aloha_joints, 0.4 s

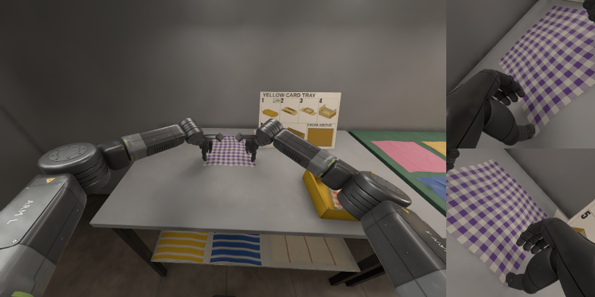R joints 78 22 -69 69 50 -66 35, 667 -107 889, 0 0 -100, 98 19 0, 48, tips 15 15 125, 21 78 125, 4 78 125, -13 79 122, -27 81 109. L joints 91 24 -95 69 64 -55 46, 666 102 888, 0 0 -100, -99 17 0, 48, tips 15 -15 125, 21 -78 125, 4 -78 125, -13 -78 122, -28 -81 109. Torso joints 257. Base. Head 2 34. Camera 119 3 1359, 78 3 -62, 4 -100 0
[1.591, 0.412, -1.650, 1.209, 1.114, -0.960, 0.798, 0.50, 0.015, -0.015, 0.125, 0.021, -0.078, 0.125, 0.004, -0.078, 0.125, -0.013, -0.078, 0.122, -0.028, -0.081, 0.109, 1.354, 0.390, -1.208, 1.202, 0.877, -1.156, 0.608, 0.50, 0.015, 0.015, 0.125, 0.021, 0.078, 0.125, 0.004, 0.078, 0.125, -0.013, 0.079, 0.122, -0.027, 0.081, 0.109, 0.257, 0.000, 0.000, 0.000, 0.036, 0.594]

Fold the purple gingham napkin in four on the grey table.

[1.555, 0.372, -1.650, 1.138, 1.100, -0.924, 0.781, 0.50, 0.015, -0.015, 0.125, 0.021, -0.078, 0.125, 0.004, -0.078, 0.125, -0.013, -0.079, 0.122, -0.028, -0.080, 0.109, 1.327, 0.381, -1.211, 1.159, 0.865, -1.110, 0.588, 0.50, 0.015, 0.015, 0.125, 0.021, 0.078, 0.125, 0.004, 0.078, 0.125, -0.013, 0.079, 0.122, -0.027, 0.080, 0.109, 0.257, 0.000, 0.000, 0.000, 0.034, 0.594]
